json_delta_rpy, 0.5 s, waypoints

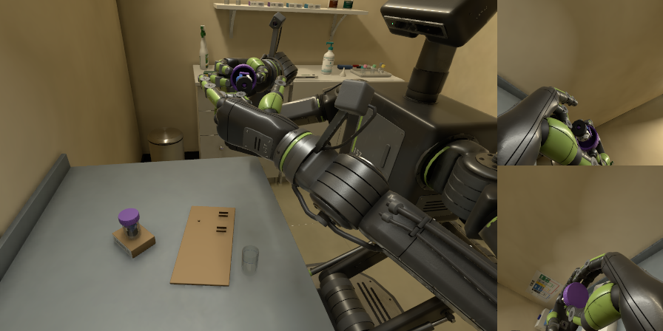R 421 64 1153, 6 99 10, 100 -6 0, 33, tips 15 23 124, 24 70 125, 6 71 125, -10 42 56, -22 41 52. L 429 104 1156, -9 -96 25, -100 9 -1, 70, tips 16 11 123, 15 -105 124, 6 -44 74, -10 -40 65, -22 -40 56. Base. Camera 500 518 1272, -18 -83 -53, -98 18 5

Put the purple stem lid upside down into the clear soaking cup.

{"right": {"position": {"x": -0.2, "y": -12.2, "z": -2.0}, "rotation": {"roll": 0.1, "pitch": -0.1, "yaw": 0.5}, "grip": 0.19, "thumb": {"thumb_x": 2.3, "thumb_y": 25.6, "thumb_z": -8.3}, "index": {"index_x": -2.5, "index_y": -13.7, "index_z": -4.2}, "middle": {"middle_x": -0.6, "middle_y": -15.1, "middle_z": -5.1}, "ring": {"ring_x": -0.2, "ring_y": 0.2, "ring_z": -0.4}, "little": {"little_x": 0.7, "little_y": -0.9, "little_z": 0.8}}, "left": {"position": {"x": 0.2, "y": 12.2, "z": -4.0}, "grip": 0.49, "thumb": {"thumb_x": -0.9, "thumb_y": -15.2, "thumb_z": 0.9}, "index": {"index_x": 0.2, "index_y": 17.6, "index_z": 1.5}, "middle": {"middle_x": 0.0, "middle_y": -0.3, "middle_z": 0.6}, "ring": {"ring_x": -0.1, "ring_y": -0.1, "ring_z": 1.4}, "little": {"little_x": 0.9, "little_y": 0.9, "little_z": 3.2}}, "base": {"forward": -0.5, "left": 0.0, "turn_left": 0.0}}
